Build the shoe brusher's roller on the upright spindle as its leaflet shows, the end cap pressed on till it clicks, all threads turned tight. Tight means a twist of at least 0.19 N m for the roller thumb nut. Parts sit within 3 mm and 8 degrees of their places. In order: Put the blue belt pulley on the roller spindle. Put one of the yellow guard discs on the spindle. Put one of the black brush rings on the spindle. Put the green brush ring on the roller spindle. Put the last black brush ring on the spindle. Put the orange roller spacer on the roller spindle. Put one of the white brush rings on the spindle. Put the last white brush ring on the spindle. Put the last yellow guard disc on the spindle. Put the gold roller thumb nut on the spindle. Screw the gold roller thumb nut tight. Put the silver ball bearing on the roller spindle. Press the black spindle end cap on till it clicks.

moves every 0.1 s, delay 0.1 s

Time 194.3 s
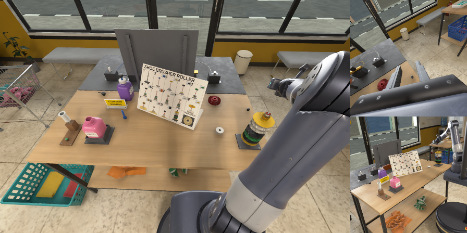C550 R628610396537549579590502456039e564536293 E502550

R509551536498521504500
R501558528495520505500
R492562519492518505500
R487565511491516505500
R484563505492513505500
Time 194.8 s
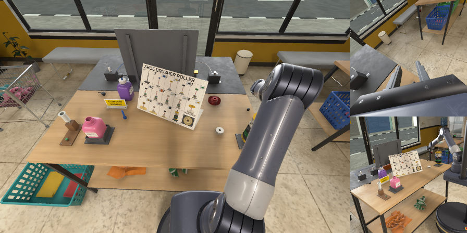C550 R631639415559556558567505426039e568556319 E502550

R485560502493511505500
R489547500495507503500
R494532498497503501500
R497518498
hold
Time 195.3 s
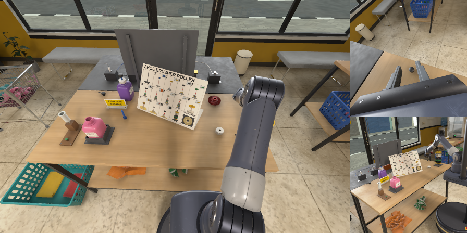C550 R625667416563566541554501416039e566573332 E502550

R500500499
hold
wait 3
R500498498
hold
hold
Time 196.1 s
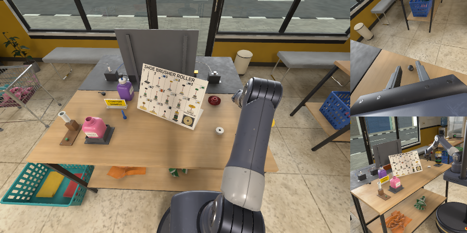C550 R625669416563566541554500416039e566574333 E502550

hold
R504508502
R508516505
R509521505
R506520503
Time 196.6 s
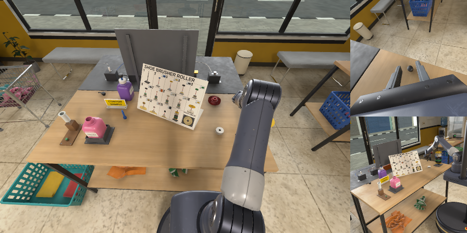C550 R627672417563566541554500416039e567578334 E502550

R503515501
R501507500
hold
hold
hold
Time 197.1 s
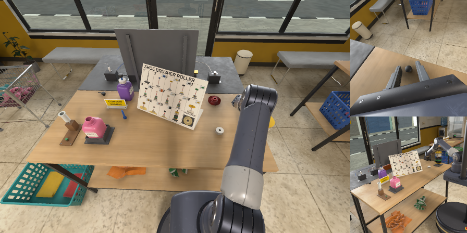C550 R629679418563566541554500416039e569583336 E502550

R499499499500500501470
hold
hold
hold
hold
hold
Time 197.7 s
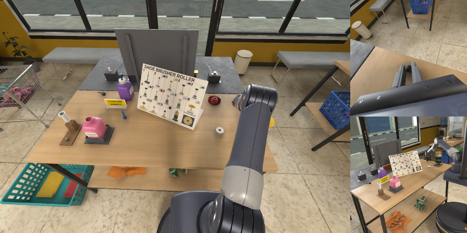C550 R628679418562567541554501416017e569583336 E502550

hold
hold
R500489500
R500476499
R497461495
R494451491500501499500
